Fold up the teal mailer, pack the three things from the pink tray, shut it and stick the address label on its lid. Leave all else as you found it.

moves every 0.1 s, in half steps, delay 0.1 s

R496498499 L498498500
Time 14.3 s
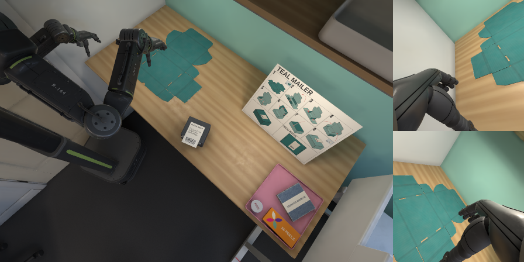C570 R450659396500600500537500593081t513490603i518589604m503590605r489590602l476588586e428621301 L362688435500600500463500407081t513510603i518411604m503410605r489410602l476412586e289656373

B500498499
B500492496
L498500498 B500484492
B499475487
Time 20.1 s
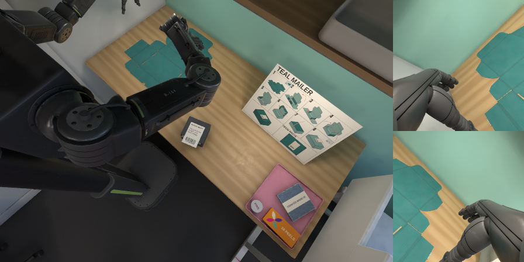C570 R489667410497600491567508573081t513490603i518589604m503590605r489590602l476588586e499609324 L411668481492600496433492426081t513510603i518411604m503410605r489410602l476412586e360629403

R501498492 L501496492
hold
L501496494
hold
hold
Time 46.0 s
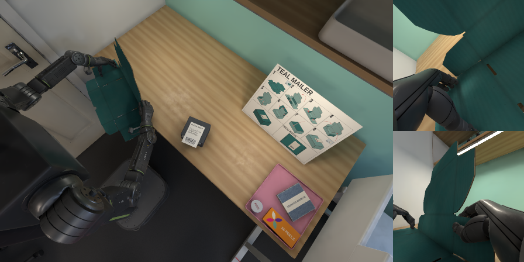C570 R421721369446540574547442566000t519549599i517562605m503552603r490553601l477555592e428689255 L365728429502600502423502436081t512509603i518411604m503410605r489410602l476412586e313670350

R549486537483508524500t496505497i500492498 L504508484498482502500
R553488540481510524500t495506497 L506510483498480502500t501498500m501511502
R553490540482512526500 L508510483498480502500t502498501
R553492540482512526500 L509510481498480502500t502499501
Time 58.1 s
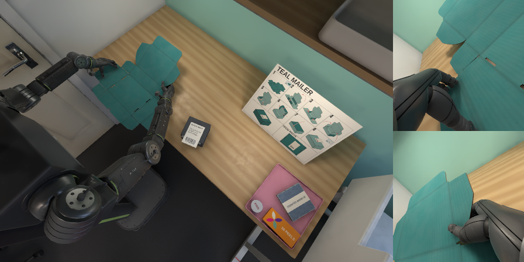C570 R450719401442530576581514557003t523539602i516565605m504545604r490552602l477554591e447670289 L366728428501600502432503426081t513511603i518411604m504409605r489410602l476412586e313670348

R478472483505496507500t487477500i502510500r500503500 Lm499508502
R467460473509494509500t491488500i501502501m499504501
R460454466511494508500t498501501i500490500m499502500 Lm499508502
R459454464514492504500t502505501i500487500 Lm498508503
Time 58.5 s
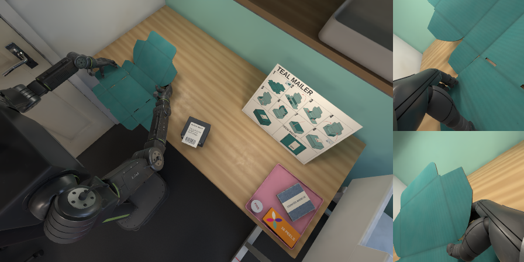C570 R446714398439525575579515559038t509515603i518575605m504556605r490557602l477558591e450673283 L366728428501600502432503427081t513511603i518411604m504409604r489410602l476412586e312670348

R459456462515492496500i500489500 Lt499499500m498509503
R459462460516490490500t502505501i500489500
R458466456517490482500t502506499i500498500m500497499r500499500l500499500
R456474451518490474500t502513497i500495499m500495499 Lt500498501
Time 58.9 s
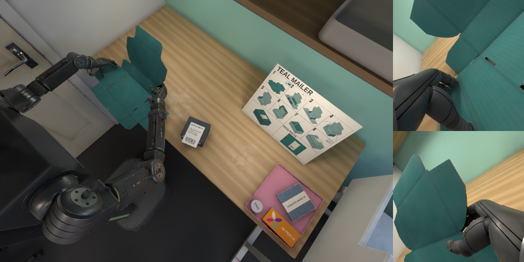C570 R440707391436521574577508564026t512521604i518561606m503557605r490557602l477558591e451679273 L366728428501600503432503427081t512511603i518411604m504409605r489410602l476412586e312670348

R455484449519492468500t502518494i499494498m500494498
R456492451521494465500 Lm498510503
R460498456521496465500t501510497i500493499m501492498r500496500l500496500 Lt503498501
R467502465518498470500t499486504i501499501m500503500r500501500l500501500 Lt504498501
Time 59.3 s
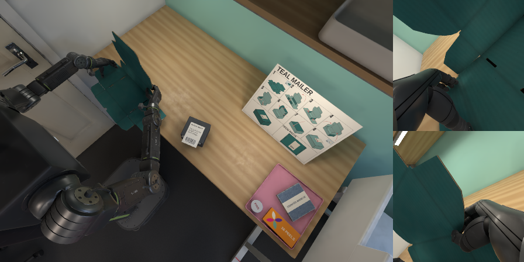C570 R433705383437525574573488567005t514538599i517557604m503554605r490556602l477557591e447684264 L366728428502600503432503427081t510511603i518411604m504409605r489410602l476412586e312670348

R477502479m500504501 L497518495
Rm500505501 Lt505498501m498511502
R496502497503500496500t499493502
R498502500i500498500 Lt506498501
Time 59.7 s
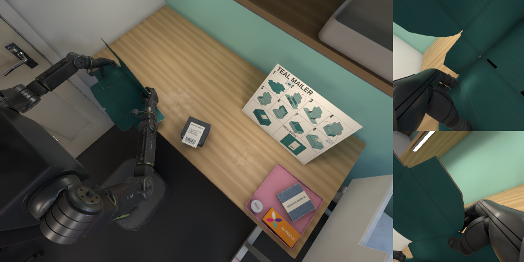C570 R429705379439527575571476566021t513524604i518558606m503558606r490556602l477558591e441687259 L366728428502600503432503427081t510511603i518411604m504409605r489410602l476412586e312670348

Rm500499499
Ri499497500 Lt506497501
R499500504497502506500t500496500i499501500m500503500r500504500l500504500 L497518495496498501500m498511502
R507504507494506513500i500502500m500504500 L497516494t506497501
R514506512489512521500r500504500 L495516493498498500500
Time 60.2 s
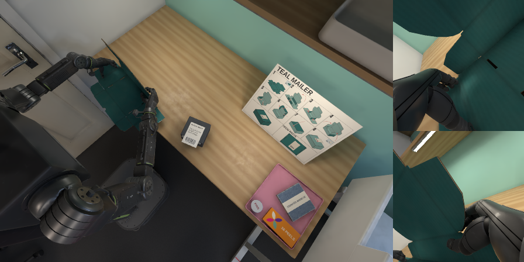C570 R429705379440527575571476566024t513522605i517558606m503558605r490557602l477559591e440687259 L366728428502600503432503427081t512511603i518411604m503410605r489410602l476412586e312670348

R524510515486516528500i500501499m500501500l500502500 L495514493500498498500
R529510520483518532500 L495514493500496498500
R533512523483516532500i500499499 Lt506496501m499510501
R535512527484514530500 L497514492498494500500t505496501
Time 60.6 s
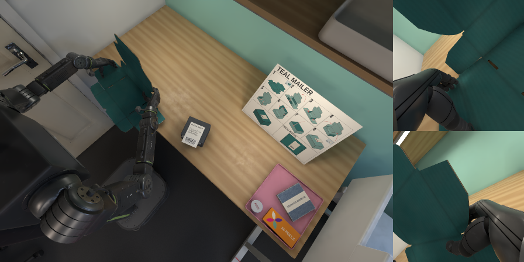C570 R433707382442523578579491561031t512518605i517562605m503561605r490561602l477563591e439686261 L366728428503600504432505427081t513511603i518411604m502413606r489410602l476412586e312670348

R538514532486510526500i500498500 L499514492498494500500t505495501m500507500
R540514534487508522500i500498500 L501514490500492498500m500505500
R543514536489504519500 L501514490500490498500t506495502
R543514540487500518500 L502514488500486498500m501503501
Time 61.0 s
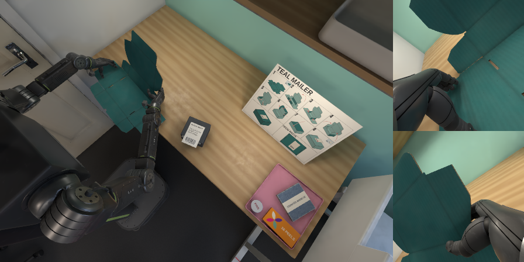C570 R439709387443521580582509556030t512518605i517561605m503561605r490561602l477563591e442684266 L366728428503600504434504425081t512510603i518411604m502415606r489410602l476412586e312671347

R546516549488494516500 L504516486500482498500t508495501m501501501
R541516550488490514500 L504516484500480498500t509496501m501500501
R538514546490488511500 L506516487500480498500t511497500m500499500
R532510533493490507500 L504516488t512498500m500499500
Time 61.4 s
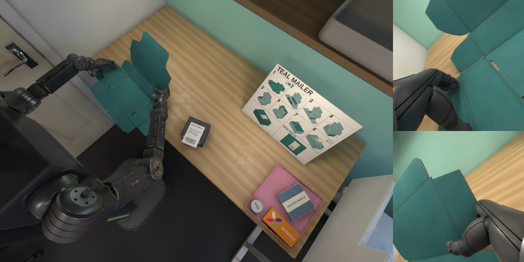C570 R445712395439519577579521557030t512518605i517560605m503561605r490561602l477563591e451677277 L366728427502600504440504420081t508509603i518411604m503415606r489410602l476412586e312672345

R522504517i500501500 L503516490500490498500t513499500m500498500
Lm500497500
R504500501498500500500 Lt513499500
Lm499496500
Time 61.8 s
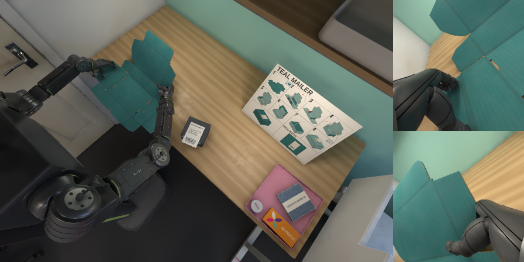C570 R449713399435519574576525560030t512518605i517561605m503561605r490561602l477563591e456669285 L366728426502600504444504417081t509509603i518411604m504414606r489410602l476412586e313674344

Lt511498501m499496500
R500498500 Lm499495500
Lt508498501
Lt509499500
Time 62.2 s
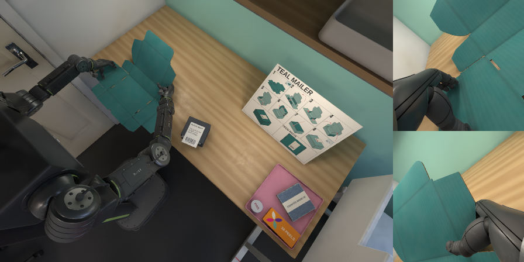C570 R449713399436520574576526560030t512518605i517561605m503561605r490561602l477563591e456669285 L366728426502600504444504417081t509508603i518411604m503412606r489410602l476412586e313674344

L501512494t508499500m499496499
L501504494t507499500
L501492494
L501484494500500498500m500499500
L500480498502504498500t505498500m501501500
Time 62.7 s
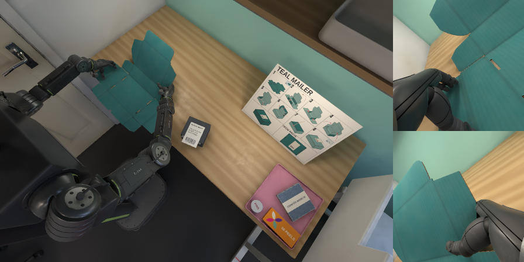C570 R449713399436520574576526560030t512518605i517561605m503561605r490561602l477563591e456669285 L367728426502600503444504417081t512508602i518411604m502408605r489410602l476412586e313674343

L497484504502518498500t500500501m501502501
Ri500499500 L495492509500532498500t499503501
L492498517500542500500t498504500m500502500
L489500521500546500500t501503500
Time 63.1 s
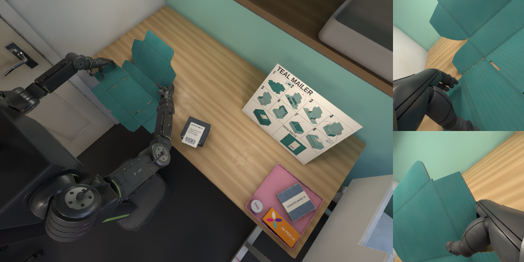C570 R449713399436520574576526560030t512518605i517561605m503561605r490561602l477563591e457669285 L366726427503600503435504424081t514509604i518411604m503409606r489410602l476412586e311671345

L489500521500546500500t499501500
Ri501500500 L489500519500544500500
L492504513502534498500
L495510505502522498500
